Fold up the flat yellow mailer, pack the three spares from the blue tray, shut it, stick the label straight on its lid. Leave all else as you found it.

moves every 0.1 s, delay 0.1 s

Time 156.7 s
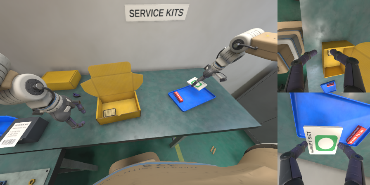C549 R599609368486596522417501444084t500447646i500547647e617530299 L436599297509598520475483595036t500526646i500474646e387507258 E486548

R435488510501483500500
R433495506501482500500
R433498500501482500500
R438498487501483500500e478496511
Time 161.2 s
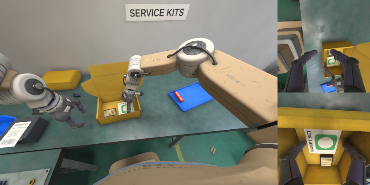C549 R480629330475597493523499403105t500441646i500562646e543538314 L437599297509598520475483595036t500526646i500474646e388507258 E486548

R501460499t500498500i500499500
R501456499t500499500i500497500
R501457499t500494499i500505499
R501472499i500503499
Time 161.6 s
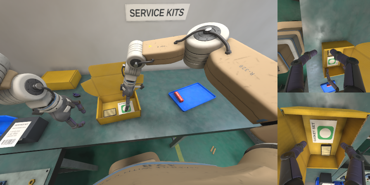C549 R480611330475597494523500403097t500443647i500556647e546527314 L437599297509598520475483595036t500526646i500474646e388507258 E486548

hold
R501498499
hold
hold
hold
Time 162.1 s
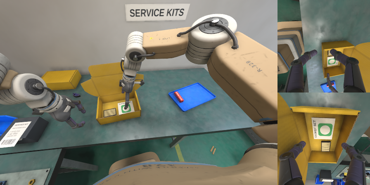C549 R480609330475597493523499403102t500440646i500559647e546525313 L437599297509598520475483595036t500526646i500474646e388507258 E486548

R502499499
R503500499
hold
R502499499
hold
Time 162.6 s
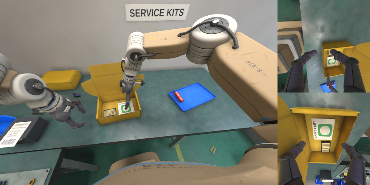C549 R480609330475597493523499403102t500440646i500559647e547525314 L437599297509598520475483595036t500526646i500474646e388507258 E486548

hold
R520494495501508500500t500512500i500490500e522495505
R540490493501516501500t500514500i500488500e547492509
R555489498501523501500i500488500e560494508
R562491506501527501500i500488500e561497503
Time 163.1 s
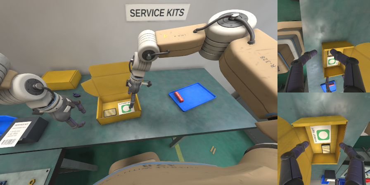C549 R494606329474596500503501400079t500453646i500549646e563523316 L437599297509598520475483595036t500526646i500474646e388507258 E486548

R561495518501528501500t500502500i500488500
R557498528501528501500t500503500i500488500
R553499539501527501500t500506500i500488500
R548499543501525502500t500508500i500490500
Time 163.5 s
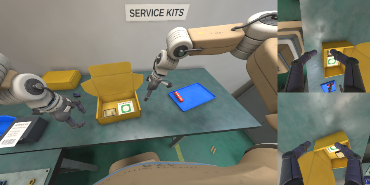C549 R518605341474596513463502407062t500457646i500536647e585524315 L437599297509598520475483595036t500526646i500474646e388507258 E486548

R549500536502525502500t500511500i500495500
R555499527503527502500t500512500i500496500e535504488
R561498514503529503500t500502500i500495499e542504482
R566499505503531503500t500503500i500498500e546507477
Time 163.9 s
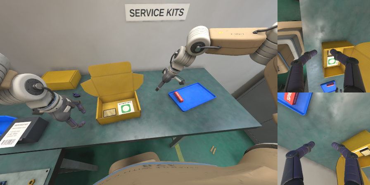C549 R537605353477594523434503425045t500468646i500530647e596526311 L437599297509598520475483595036t500526646i500474646e388507258 E486548

R565506498504530503500t500503499i500496499e546512473
R559514494504528504500t500508499i500492499e539515473
R551521492504525503500t500501500i500499500
R538523493503519502500t500500501i500503501
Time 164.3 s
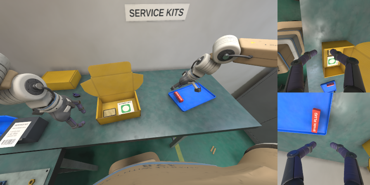C549 R564610353484592537409501459035t500472645i500524646e616530300 L437599297509598520475483595036t500526646i500474646e388507258 E486548

R521515495502510501500
hold
R499499499500500500500
hold
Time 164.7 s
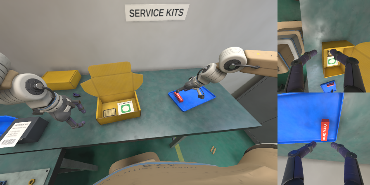C549 R572615352488591540404500472040t500471646i500528647e622535294 L437599297509598520475483595036t500526646i500474646e388507258 E486548

hold
hold
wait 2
R498497499
hold
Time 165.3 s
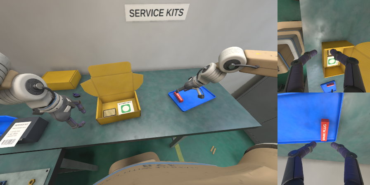C549 R572615352488591540404500471040t500471646i500528647e622535294 L437599297509598520475483595036t500526646i500474646e388507259 E486548

hold
hold
R498511499500501500500
R498524499
R499529499500501500500
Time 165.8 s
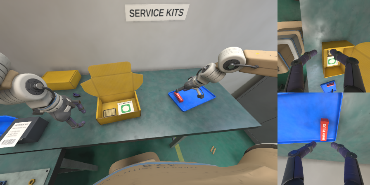C549 R571617352488591540404500472040t500471646i500528647e622536295 L437599297509598520475483595036t500526646i500474646e388507259 E486548

R499524499501501500500
R499518498
R499511498
R499506499
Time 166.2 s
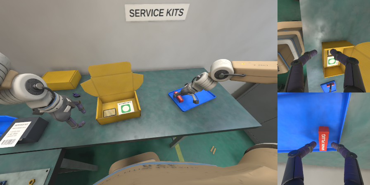C549 R571629352489591540404500473040t500471646i500528647e620541297 L437599297509598520475483595036t500526646i500474646e388507258 E486548

R499503499500500500500
R500501499
hold
hold
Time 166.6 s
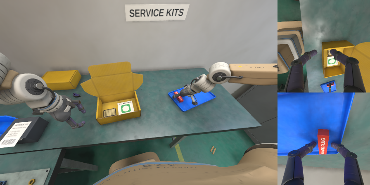C549 R571630352489591540404500473040t500471646i500528647e620542297 L437599297509598520475483595036t500526646i500474646e388507259 E486548

hold
Rt500506500i500495500
hold
Ri500495500
Rt500506500i500495500
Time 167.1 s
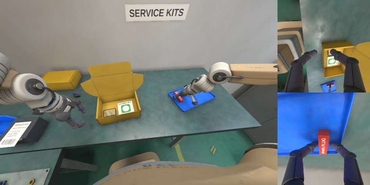C549 R571630352489591541404500473033t500476646i500525647e620542297 L437599297509598520475483595036t500526646i500474646e388507259 E486548

Rt500506500i500495500
Rt500506500i500495500
Rt500506500i500495500
Rt500506500i500495500
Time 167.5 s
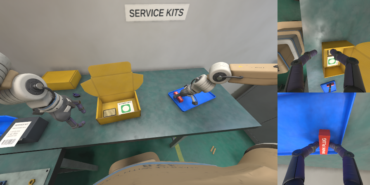C549 R571630352489591541404500473022t500481647i500520647e620542297 L437599297509598520475483595036t500526646i500474646e388507259 E486548

Rt500503499i500497499
Rt500505497i500492497
Rt500509496i500487495
Ri500487495
Rt500509497
hold
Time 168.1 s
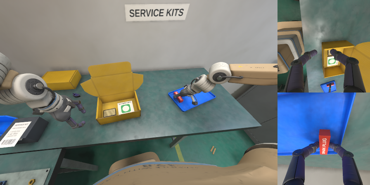C549 R571630352489591541404500473019t500483646i500518646e620542297 L437599297509598520475483595036t500526646i500474646e388507259 E486548

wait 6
R499496498
R499490498
R499478500t500507497i500489496
R499465500t500505499i500493498
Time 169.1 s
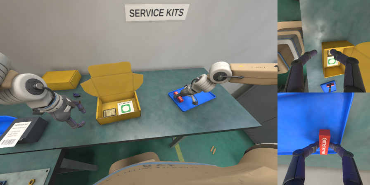C549 R571629352489591540404500473019t500483646i500518646e620541297 L437599297509598520475483595036t500526646i500474646e388507258 E486548

R499465499t500504499i500495499e500484500
R500481499t500505499i500493498
Rt500506498i500491497
Rt500507497i500490496
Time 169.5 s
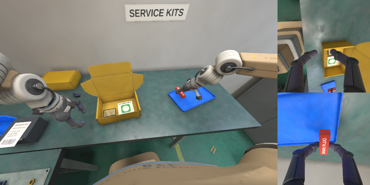C549 R571618352489591541404500473020t500482646i500519647e622536296 L437599297509598520475483595036t500526646i500474646e388507259 E486548

R499498499t500508497i500488496
R492490500500496499500t500509496i500487495
R480476502499490498500t500509497
R465468505499482497500
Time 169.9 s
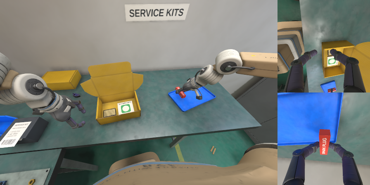C549 R570617352488591540404500471019t500483646i500518646e621535296 L437599297509598520475483595036t500526646i500474646e388507259 E486548

R452470506499476497500
R443478503498471497500
R440489495498470497500e463489524
R441496482499470498500e467491519
